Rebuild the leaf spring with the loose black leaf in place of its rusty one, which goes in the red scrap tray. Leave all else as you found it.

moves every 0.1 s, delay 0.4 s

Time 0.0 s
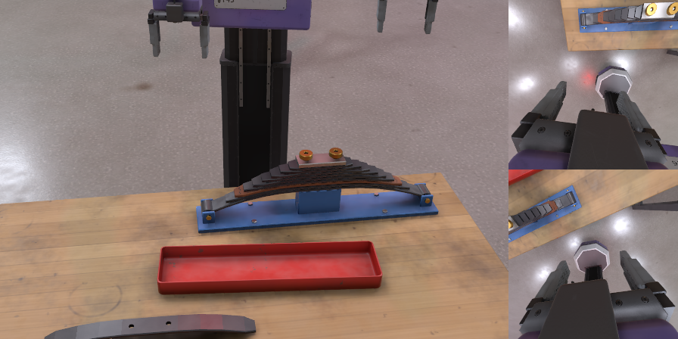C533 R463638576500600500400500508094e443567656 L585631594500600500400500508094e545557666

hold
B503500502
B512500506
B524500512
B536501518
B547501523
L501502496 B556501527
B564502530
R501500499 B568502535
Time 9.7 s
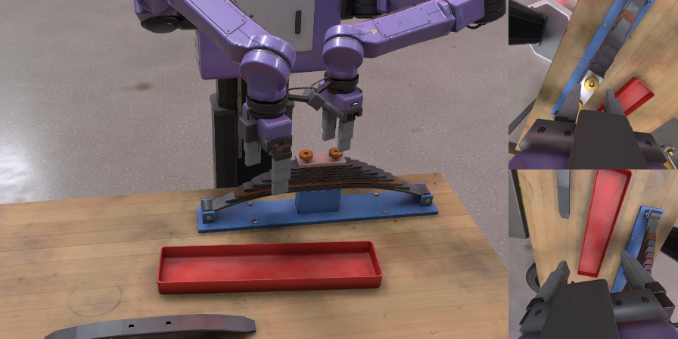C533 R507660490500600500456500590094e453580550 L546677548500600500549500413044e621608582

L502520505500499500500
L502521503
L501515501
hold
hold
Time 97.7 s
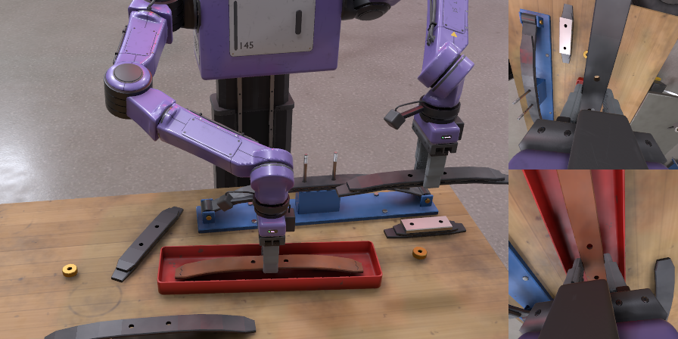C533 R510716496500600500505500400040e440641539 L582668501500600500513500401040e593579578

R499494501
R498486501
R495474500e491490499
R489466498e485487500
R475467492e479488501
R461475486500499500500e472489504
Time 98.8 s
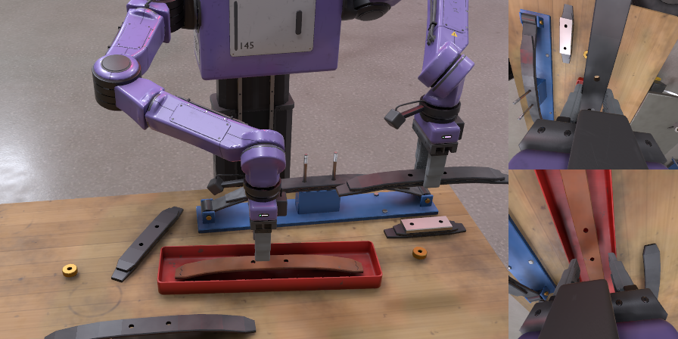C533 R504705494500600500505500400054e433636539 L583668501500600500513500401040e593579578

R436496476500498500500e476498511
R436497477e479501511
R439498478500498500500e483503510
R448505482
R461512486
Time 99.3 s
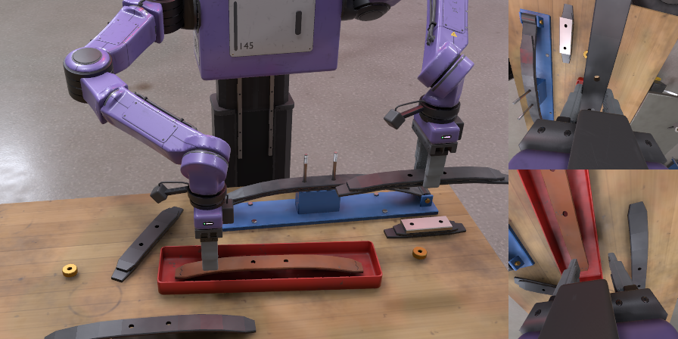C533 R478702484500600500508500400054e420634543 L582668501500600500513500401040e593579578

R477518493
R488517497
R496511500
hold
hold
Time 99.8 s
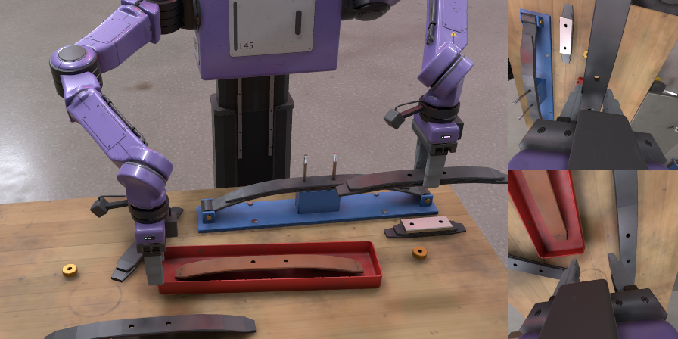C533 R455703475500600501510501400054e413635546 L582668501500600500513500401040e593579578

hold
B501500500
B510500500
B525500500
B540500500
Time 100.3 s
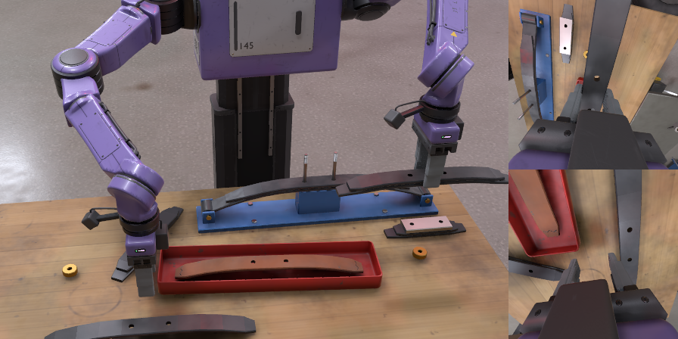C533 R452708473500600500510500400054e414636547 L582668501500600500513500401040e593579578

B546500499
B542500499
B529500500
hold
R498494509
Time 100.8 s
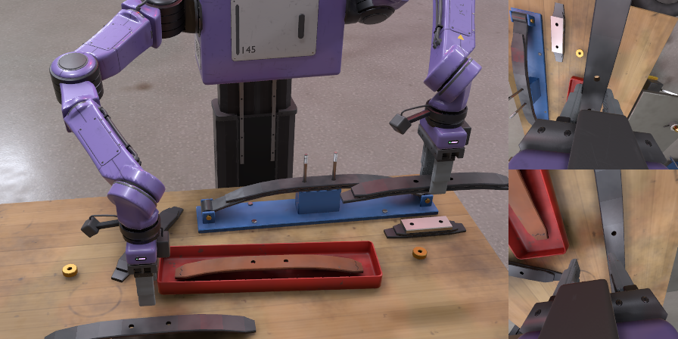C533 R454707464500600500510500400054e415636539 L584667492500600500513500401040e595579570

hold
hold
hold
hold
hold
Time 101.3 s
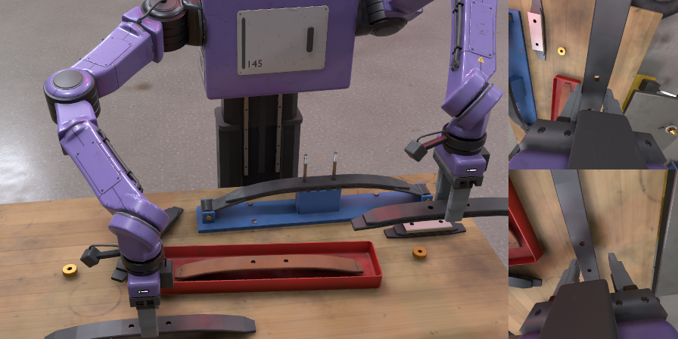C533 R456709451500600501510501400054e416636527 L587669479500600501513501401040e597578559

hold
hold
hold
hold
hold
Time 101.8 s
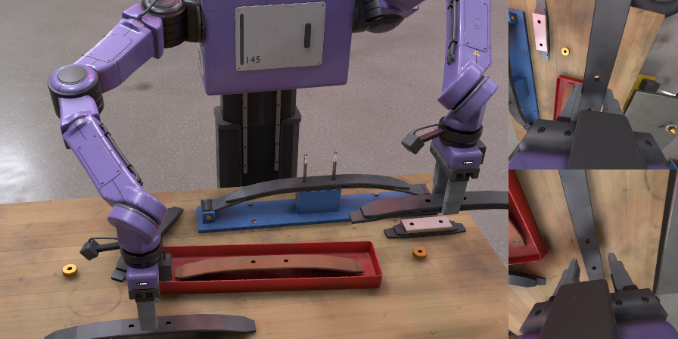C533 R456709453500600501510501400054e417636527 L586669480500600501513501401040e597579558

R499506500
R498510502
R498517505500499500500
R498520505
R499521503
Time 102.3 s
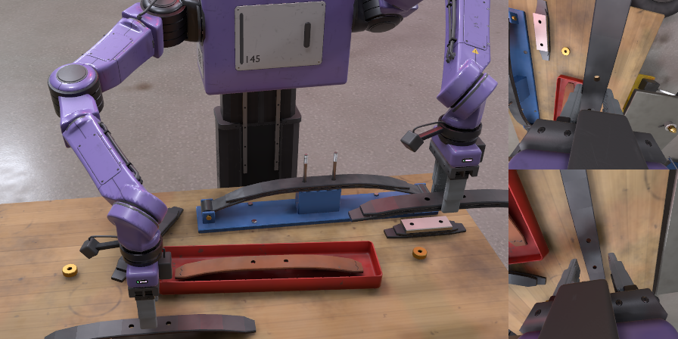C533 R456708454500600500510500400054e417636527 L586668481500600500513500401040e597579558

R499517501
R499510501
R500504501
hold
hold
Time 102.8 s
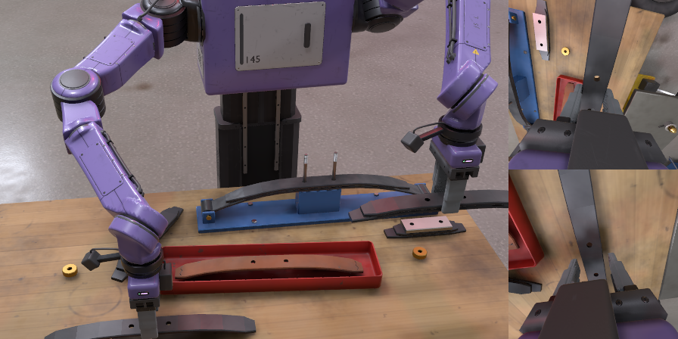C533 R455715454500600501511501401054e418639527 L586668481500600500513500401040e597579558

hold
R499499501
hold
hold
R499499501
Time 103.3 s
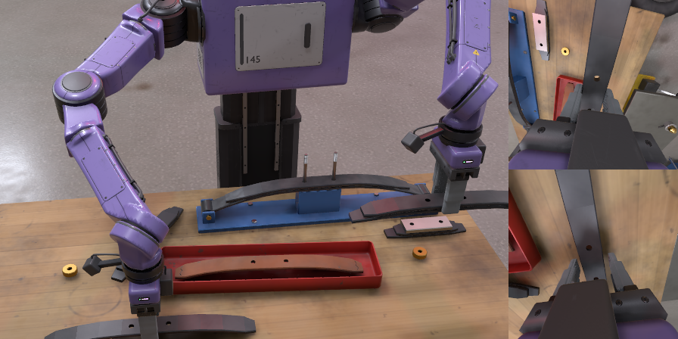C533 R455717454500600500511500401054e419640527 L586668481500600500513500401040e597579558

hold
R499499500
hold
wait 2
R500498503
R500497504
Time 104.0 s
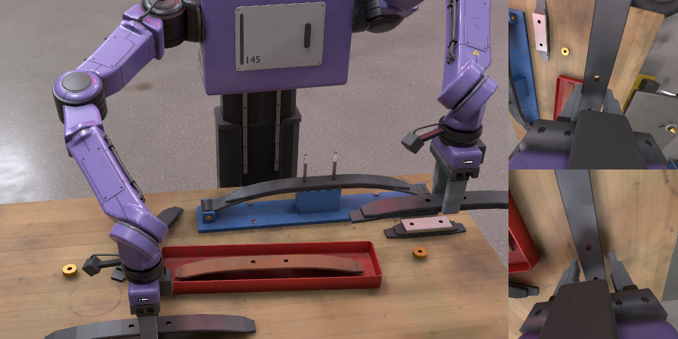C533 R455718454500600501511501401054e419640527 L586668481500600500513500401040e597579558

hold
R499497503500499500500
hold
hold
hold
R499499501500500500460
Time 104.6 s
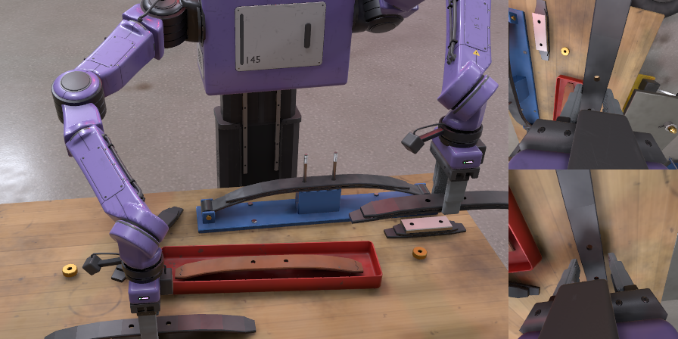C533 R455717455500600500510500401054e418639527 L586668481500600500513500401040e597579558

R499499501500500500460
R500499501500500500460
R500499501500500500490
R500498501500500500490
R500492501499500500490
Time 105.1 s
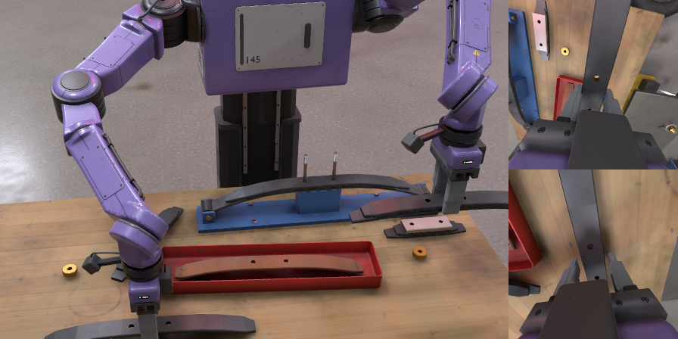C533 R455717455500600501511501401041e418639527 L586668481500600500513500401040e597579558

R501484502
R508469506e492491502
R517457512
R533453522
R546458530
R557465536e503488496
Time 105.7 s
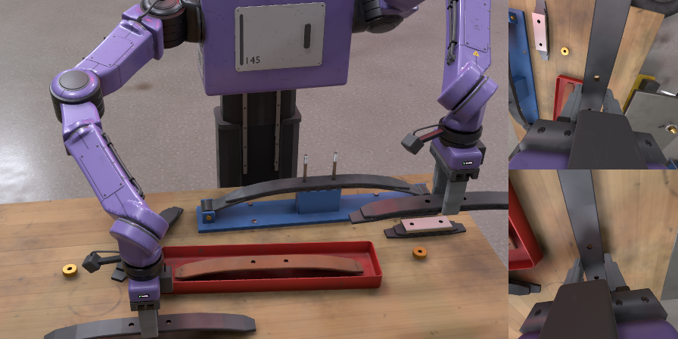C533 R455715455500600501511501401040e418639527 L586668481500600501513501401040e597580558

R561470539e508492494
R562471540
R562471540
R561470540500498499500
R561471540e525488487
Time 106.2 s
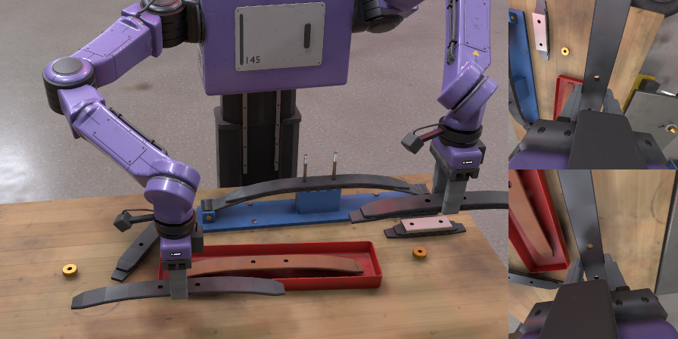C533 R471700464499600500510500401040e416633527 L586668481500600500513500401040e597580558

R562471540
R562471540
R562471540e538484486
R560471540e541485488
R560472540
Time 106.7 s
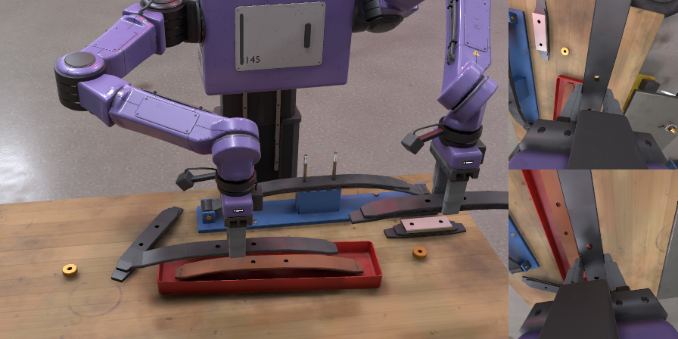C533 R496690480499600500512500401040e423628523 L586668481500600500513500401040e597579558

R560471540500499499500
R559473540e548481495
R557474538e549484498
R549483533
R538493525
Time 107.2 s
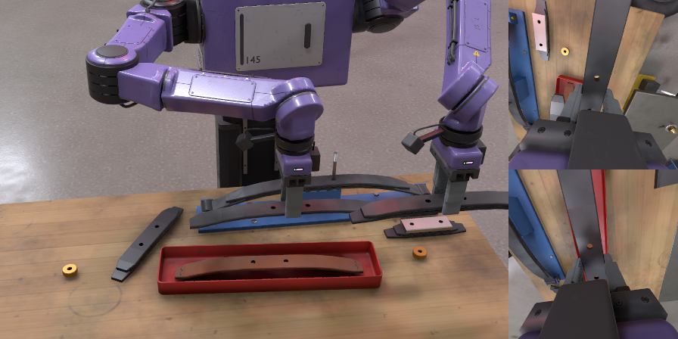C533 R522679496499600501512501401040e438622517 L586668481500600500513500401040e597579558

R522505517500499499500
R510512509
R502510504
hold
hold
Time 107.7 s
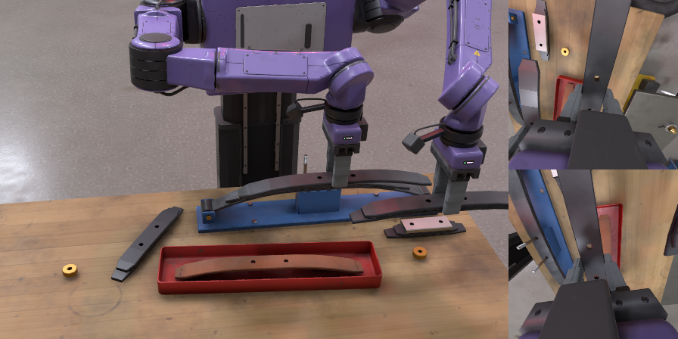C533 R543673509499600501512501401040e458616517 L586668481500600500513500401040e597580558

R499497502
hold
hold
hold
B499500500
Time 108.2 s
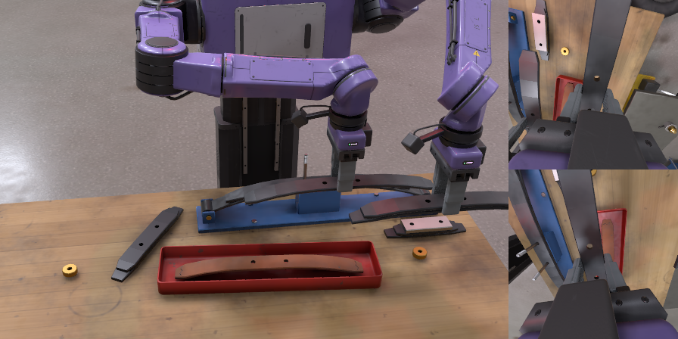C533 R544677510500600501513501401040e460618517 L586668481500600500513500401040e597580558

B490500500
B475500500
B460500500
B454500500
B459500500
B473500500
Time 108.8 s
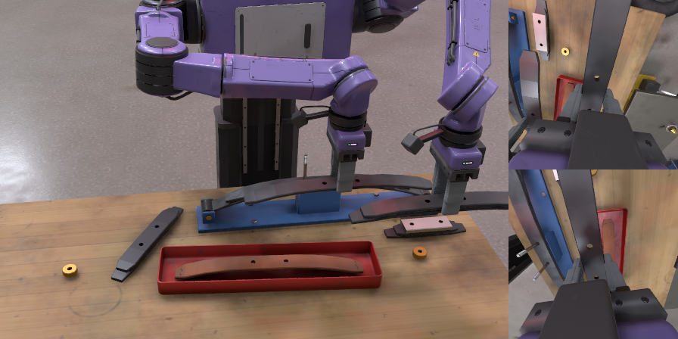C533 R544678511500600502513502401040e460618518 L586669482500600501513501401040e597580559

hold
hold
hold
hold
hold
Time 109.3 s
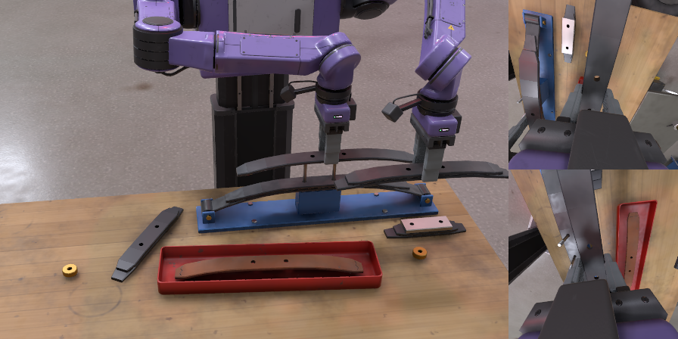C533 R540675533500600499513499401040e457618536 L582666504500600499513499401040e593579577

hold
hold
hold
hold
hold
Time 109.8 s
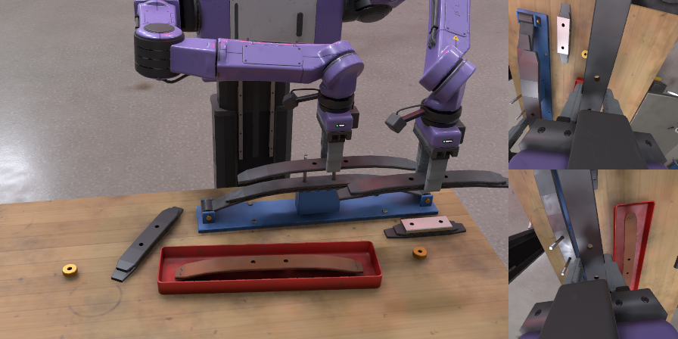C533 R541677530500600501513501401040e457618536 L582668500500600500513500401040e593579577

hold
hold
R498494510
R497494516
R495491531
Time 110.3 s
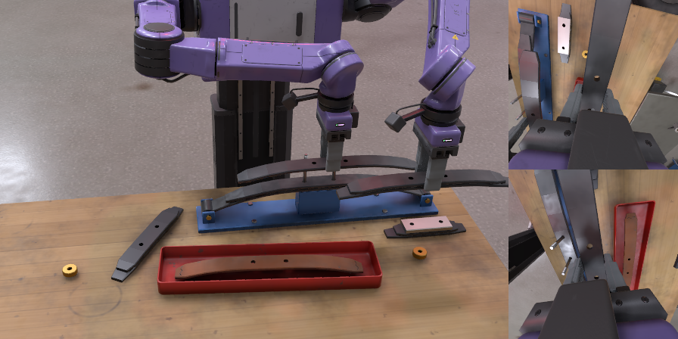C533 R541677529500600501513501401040e457618536 L583669500500600501513501401040e593580577

R493489544e496489501
R493493549e495494500
R494501544e499499500
R496509529 L499494502
R497514515
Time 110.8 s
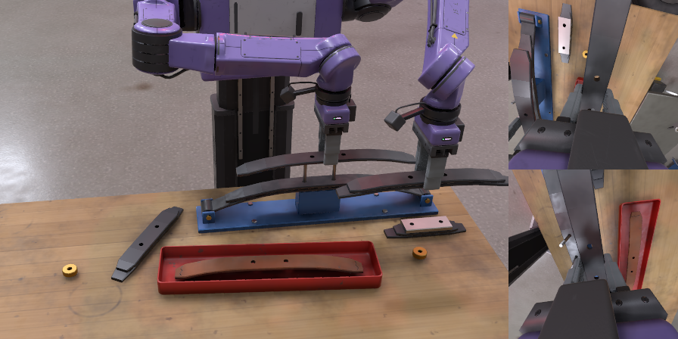C533 R540676535500600501512501401040e456616536 L582668500500600501513501401040e593580577

R498510506
hold
hold
hold
R499496502
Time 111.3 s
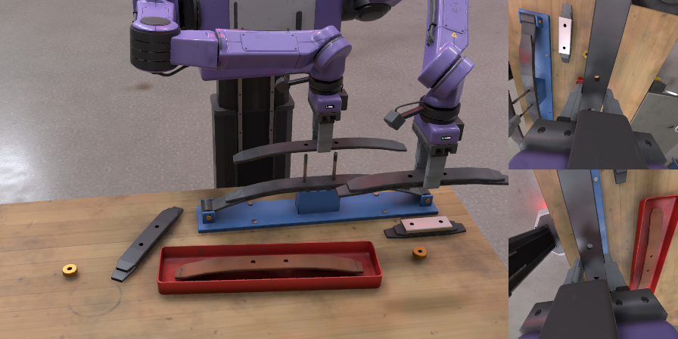C533 R538679549500600501513501401040e455616536 L582668500500600500513500401040e593580577

hold
R500498500
R500501499
R500504499
R500506500
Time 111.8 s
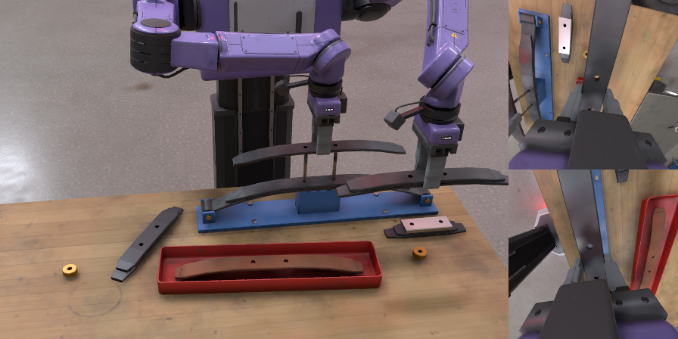C533 R538680549500600501513501401040e455616536 L582668500500600500513500401040e593580577

R500505501
hold
R499499502
hold
hold
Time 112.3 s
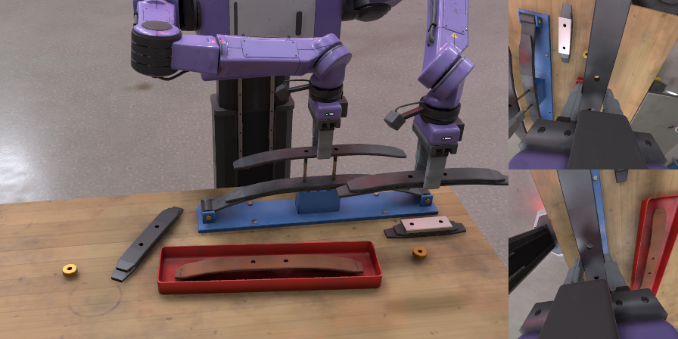C533 R538682548500600501513501401040e455618536 L582668500500600500513500401040e593580577

hold
R499503502
R499511502e502510500
R499523502e501518499
R499530502
R499532502
R499529503
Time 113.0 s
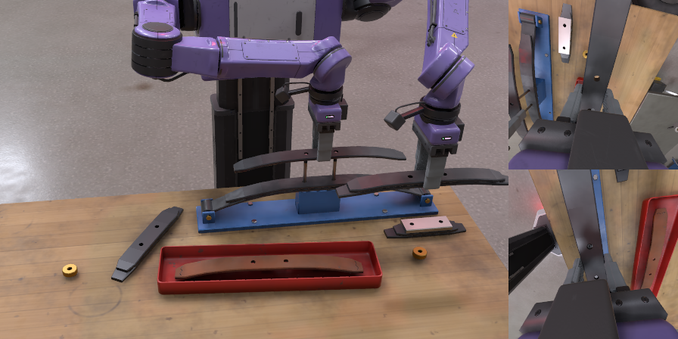C533 R538684548500600501513501401040e456618536 L582668500500600500513500401040e593580577

R499521503
R499512502e502512501
Re500508501
R499500502
hold
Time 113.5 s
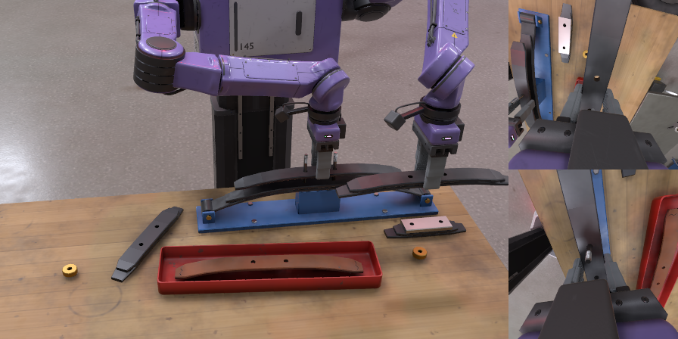C533 R538696548500600501513501401040e456626536 L582668500500600500513500401040e593580577

hold
hold
hold
R499500501500500499514
hold
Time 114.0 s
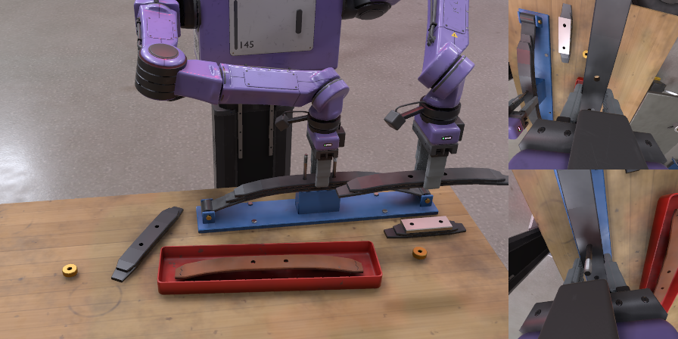C533 R538700548500600501513501401040e457629536 L582668500500600500513500401040e593579577

R499500501
hold
R499496502
R499490502
R499479501
R499465501e500481499
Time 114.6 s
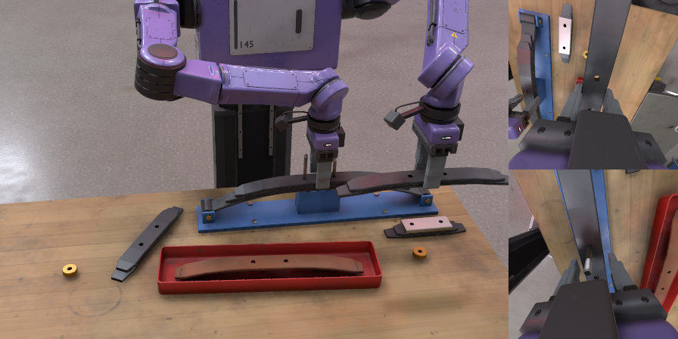C533 R538700548500600501513501401054e456629536 L582668500500600500513500401040e593579577

R499453501e498474498
R499446501e499468500
R495449500499503500500e493469500
R488457498500507501500
R475472495500515501500 L497494504
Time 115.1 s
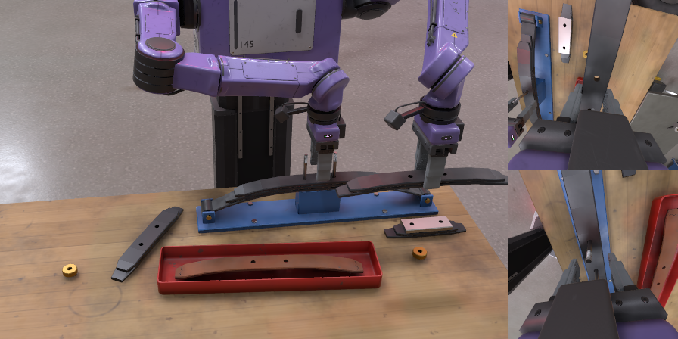C533 R538693548501600501513501401054e456626536 L582668500500600500513500401040e593579577

R462491490500524501500e464485502 L493495509
R450506487500532500500e450495503 L484496518
R441515485500537500500e443501506 L474496528
R436518484500540500500e438500511 L464497539
R434521484500542501500e440501515 L457499548
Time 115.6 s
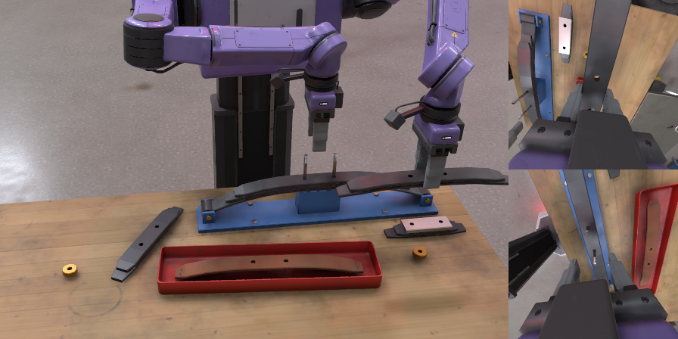C533 R534675547500600501503501400054e452614536 L582668501500600500513500401040e593579577

R434521484500542501500e439502520 L453500553
R435520483500542501500e441504524 L452500555
R435521483500542501500e442506528 L452500555
R435521483500542501500e446509531 L452500554
R434521483500542501500e448510535 L452500554
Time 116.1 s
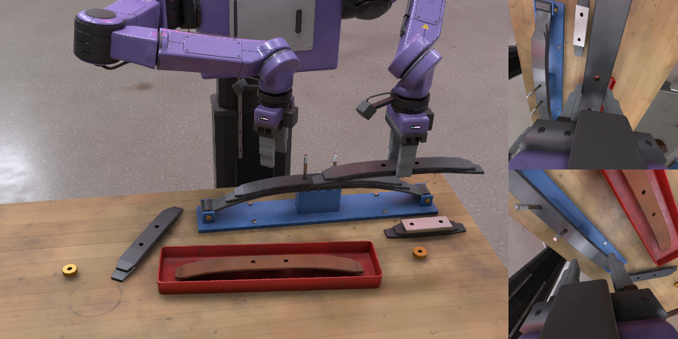C533 R510682540501600500451501413054e429613539 L570669514500600500513500401040e590572582

R435521483500542500500e454512537 L452500554
R435521483500542500500 L457505549
R435521483500542501500 L465511540
R436520483500541501500 L476516528
R437520482500541501500 L487517515
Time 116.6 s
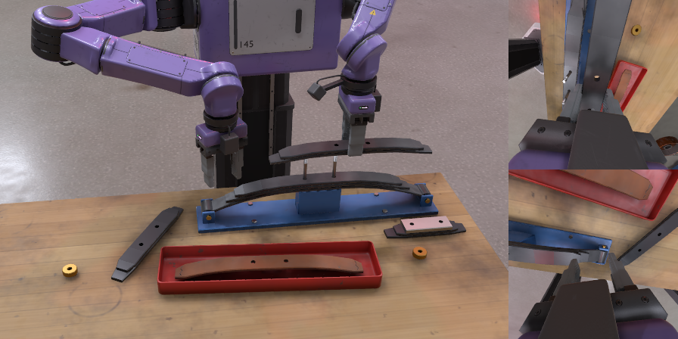C533 R483691532500600501410501457054e405616550 L550671536500600500513500401040e581562591

R444522484500537501500 L494513506
R454526488500530501500
R469528492500520501500
R482525496 L500496501
R493518499500504500500
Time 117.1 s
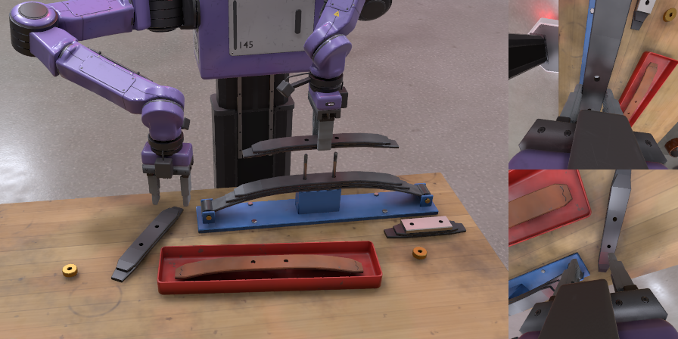C533 R456700524501600501401501516054e390620566 L538678549500600500513500401040e571559594

hold
hold
R500500501499500500500
hold
hold
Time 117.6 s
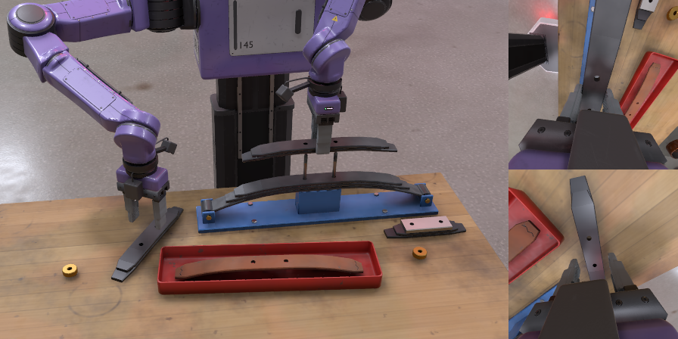C533 R446710521500600501408500538054e386622571 L538680549500600500513500401040e570560593

hold
hold
hold
R501500500 L500496500
L501497500
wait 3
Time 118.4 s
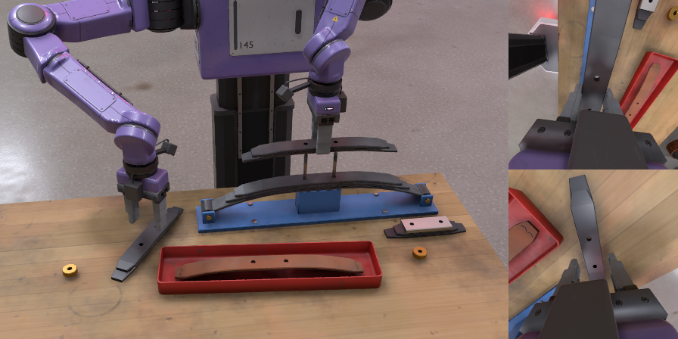C533 R446710521500600500408500538054e386623571 L538680549500600500513500401040e570560593

hold
L500498500
L500501499500499500500
L500504499
L500505500
L500503501
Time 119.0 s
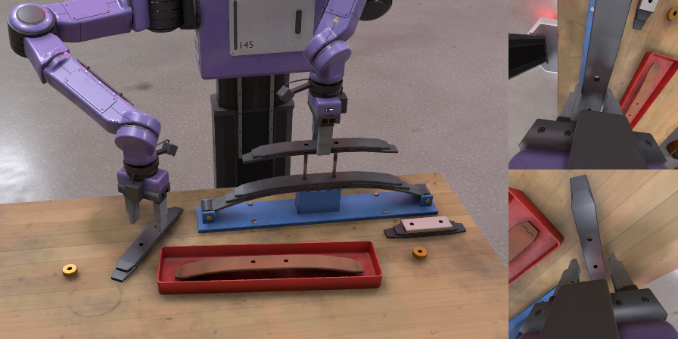C533 R446710521500600500408500538054e387623571 L538680549500600500513500401040e570560592

hold
hold
hold
R500504500 L499501501e501503495
R500509499500501500500e503504497 L499508501
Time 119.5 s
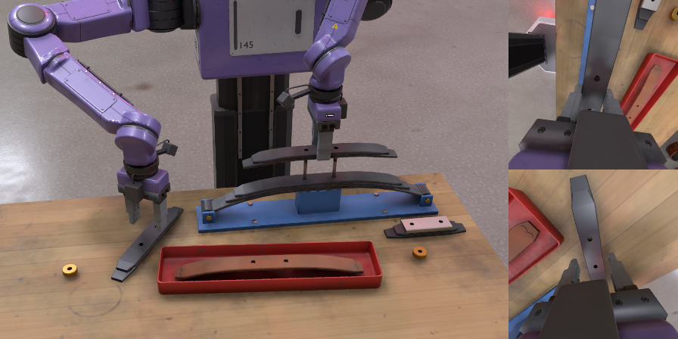C533 R446710521500600500408500538054e387623571 L538683548500600500514500401040e568562590

R500518499e505508494 L499519501
R500524499e505507492 L500527501
R500524500e505507493 L500528501
R500519501 L500524501
R500511501 L500516501
L500509501
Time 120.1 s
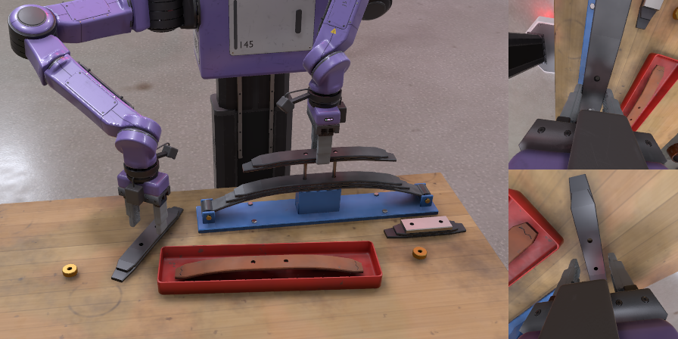C533 R446713521500600501408500539054e387623570 L538687548500600500514500401040e568563588

hold
L500498501
hold
hold
R500499501500500500460 L500500501500500500514
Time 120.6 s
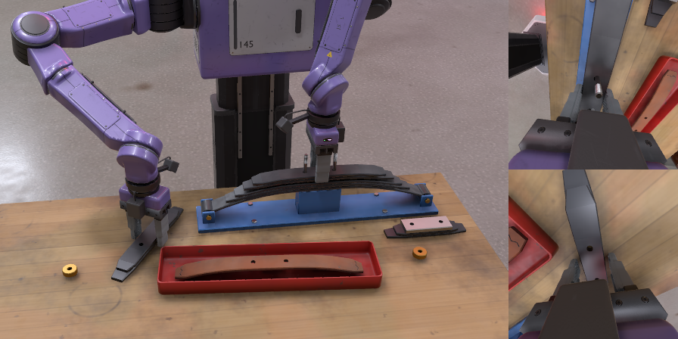C533 R446721521500600501408500539054e389626568 L538698548500600500514500401040e563569581

R500499501500500500460
R500500501500500500460
R500500500500500500490
R500499500500500500490 L500499500
R500493500500500500490 L500494500
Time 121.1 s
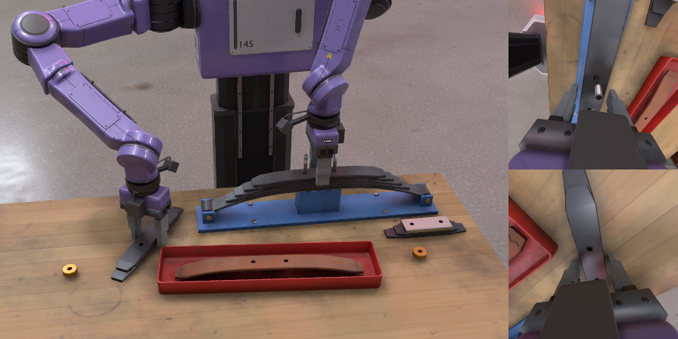C533 R446720521500600501408500539039e389626568 L538698548500600500514500401054e563569581

R501485501500499500500 L500485500
R507471502500495500500 L500471501
R516458504500490500500 L501457501
R532452509499480500500 L503449502e524476530
R545455513499472500500 L506448500
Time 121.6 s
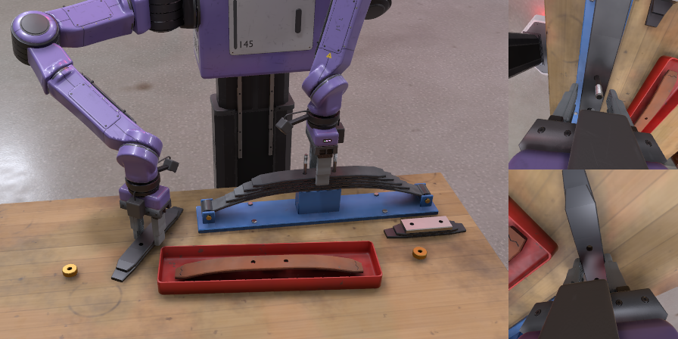C533 R446720521500600501408500539040e389626568 L538697548500600500514500401054e563569581

R557460516499464500500 L515459497
R561465517500461500500 L527475492
R563467518500460500500e529488466 L542495488
R562467518500460500500e533489466 L554510484
R563467519500460499500 L562520482
